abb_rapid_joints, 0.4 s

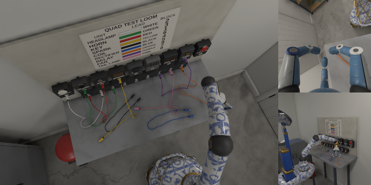R joints 21 34 0 79 -34 89 -54, 429 -297 127, -50 -42 -76, 58 49 -65, 26, tips 0 -21 132, 18 10 132, -18 10 133. Torso joints 477. Base. Camera 325 255 1225, 30 -10 -95, -31 -95 0
MoveAbsJ [21.0,34.3,-0.4,79.5,-34.5,88.8,-53.5], vmax, fine, tool0;
g_MoveTo 26.1;
Set_thumb [0.0,-21.0,132.3];
Set_index [18.3,10.4,132.4];
Set_middle [-18.3,10.4,132.7];
Set_torso [476.9];
Set_base [0.0,0.0,0.0];

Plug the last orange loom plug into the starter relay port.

MoveAbsJ [19.6,45.9,-0.3,72.7,-34.0,85.2,-49.6], vmax, fine, tool0;
g_MoveTo 26.2;
Set_index [18.4,10.5,132.5];
Set_middle [-18.3,10.3,132.8];
Set_base [-0.1,0.0,0.0];
